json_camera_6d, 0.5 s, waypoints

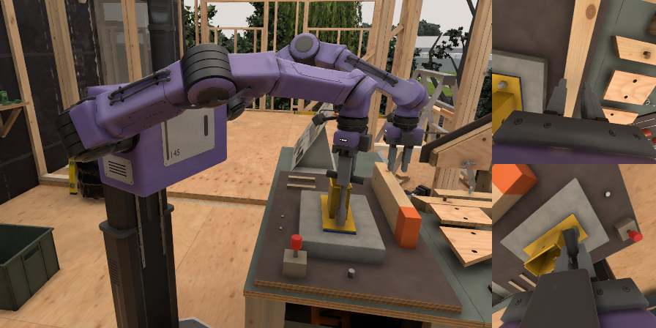R 239 35 798, -1 94 34, -56 28 -78, 17. L 453 8 989, -1 94 33, 98 7 -16, 27. Base. Camera 504, 1 -94 -34
{"right": {"position": [0.239, 0.035, 0.798], "rotation": [0.828, 0.197, -0.524, -0.560, 0.279, -0.780], "gripper": 0.017}, "left": {"position": [0.453, 0.008, 0.989], "rotation": [0.176, -0.327, 0.929, 0.984, 0.071, -0.162], "gripper": 0.027}, "base": [0.000, 0.000, 0.000]}

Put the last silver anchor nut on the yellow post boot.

{"right": {"position": [0.238, 0.028, 0.796], "rotation": [0.370, 0.312, -0.875, -0.929, 0.113, -0.353], "gripper": 0.000}, "left": {"position": [0.453, 0.007, 0.988], "rotation": [0.176, -0.327, 0.929, 0.984, 0.070, -0.162], "gripper": 0.027}, "base": [0.000, 0.000, 0.000]}
